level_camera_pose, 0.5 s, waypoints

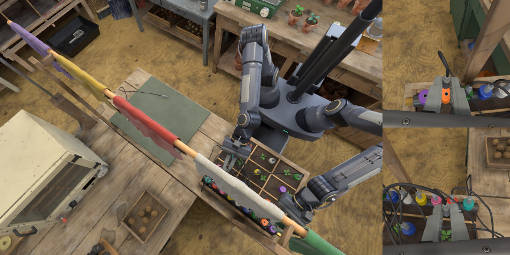R 113 779 131, -33 65 -69, -90 0 44, 11. L 290 813 -82, -56 63 -53, -69 0 73, 11. Base. Camera 1018, -5 92 38, 100 5 0
R528695283467565431410500544011 L572703230444563447431500573011 B500500500

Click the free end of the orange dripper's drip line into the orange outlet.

R528695283467565432410500544000 L571708228444564448431500573000
